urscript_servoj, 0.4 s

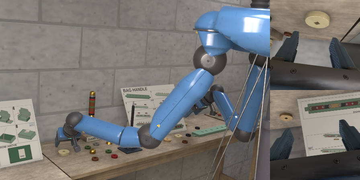R joints 29 2 120 19 -84 -25, 523 -380 129, 67 0 -74, 0 100 0, 94. L joints 26 25 73 35 -67 -52, 685 385 59, 67 -25 -70, 35 94 0, 63. Torso joints 617. Base. Camera -514 1198 622, 68 -71 -20, -71 -70 8
servoj([0.5106, 0.0264, 2.0998, 0.3354, -1.4654, -0.4320]) # right
rq_move(0) # right
servoj([0.4599, 0.4385, 1.2698, 0.6063, -1.1676, -0.8996]) # left
rq_move(83) # left
set_torso([0.617])
set_base([0.000, 0.000, 0.0000])

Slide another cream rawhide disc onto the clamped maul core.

servoj([0.5097, 0.0268, 2.0991, 0.3342, -1.4651, -0.4317]) # right
servoj([0.4557, 0.4410, 1.2455, 0.6074, -1.1451, -0.9097]) # left
set_base([0.000, 0.000, 0.0001])
